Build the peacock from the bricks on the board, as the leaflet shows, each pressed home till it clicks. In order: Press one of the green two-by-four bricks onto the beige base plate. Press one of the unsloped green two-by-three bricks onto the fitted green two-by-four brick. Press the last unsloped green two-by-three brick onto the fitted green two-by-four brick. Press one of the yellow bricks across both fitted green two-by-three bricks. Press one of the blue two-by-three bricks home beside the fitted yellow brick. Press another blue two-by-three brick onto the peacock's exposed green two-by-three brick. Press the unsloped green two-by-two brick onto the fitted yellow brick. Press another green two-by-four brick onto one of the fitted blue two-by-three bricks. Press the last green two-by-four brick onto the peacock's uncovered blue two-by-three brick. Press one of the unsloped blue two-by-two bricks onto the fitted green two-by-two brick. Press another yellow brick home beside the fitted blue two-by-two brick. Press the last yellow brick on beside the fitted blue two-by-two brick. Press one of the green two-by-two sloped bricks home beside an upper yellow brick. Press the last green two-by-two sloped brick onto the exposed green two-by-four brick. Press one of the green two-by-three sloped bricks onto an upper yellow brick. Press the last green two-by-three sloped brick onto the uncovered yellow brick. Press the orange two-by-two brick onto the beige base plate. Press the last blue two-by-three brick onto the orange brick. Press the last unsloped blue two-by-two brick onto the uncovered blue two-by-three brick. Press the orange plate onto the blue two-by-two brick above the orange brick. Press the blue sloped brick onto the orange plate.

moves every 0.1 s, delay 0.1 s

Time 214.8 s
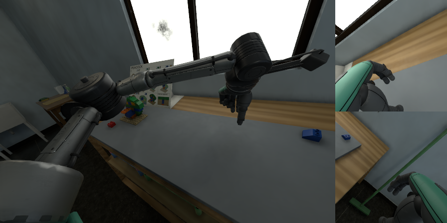C530 R622530214500600500547500588054t515512624i524581626m507581625r490540566l479539559e598541135 L554561324500600499465499406054t515488624i523419625m506419625r490460566l478461559e460518311 E535512

L560507475501519499500e545502489
L560507476500518499500e546505486
L558508477500518499500e546506483
L553507479501517499500
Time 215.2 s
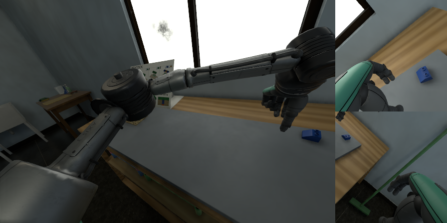C530 R622530214500600500547500588054t515512624i524581626m507581625r490540566l479539559e598541135 L580565313499600499440499420054t515488624i523419625m506419625r490460566l478461559e480519305 E535512

L540504484501512499500
L525503490501507499500
L512500497
L503500500500501499500
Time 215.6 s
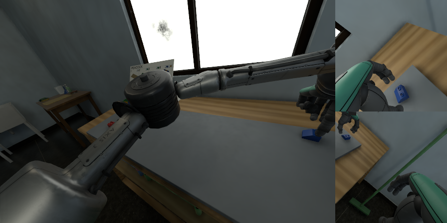C530 R622530214500600500547500588054t515512624i524581626m507581625r490540566l479539559e598541135 L592566308499600500430500428054t515488624i523419625m506419625r490460566l478461559e490522300 E535512

hold
hold
hold
hold
L499507503t500495500i500505500m500505500
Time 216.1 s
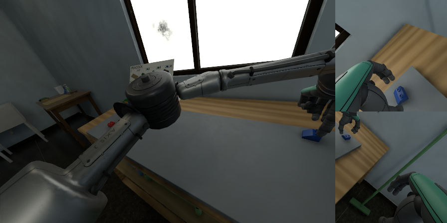C530 R622530214500600500547500588054t515512624i524581626m507581625r490540566l479539559e598541135 L593567309500600500430500428054t515488624i523419625m506419625r490460566l478461559e490522300 E535512

L498515504500499500500
L498519503t500495500i500505500m500505500
L499518501t500496500i500505500m500505500
L500513500t500496500i500505500m500505500
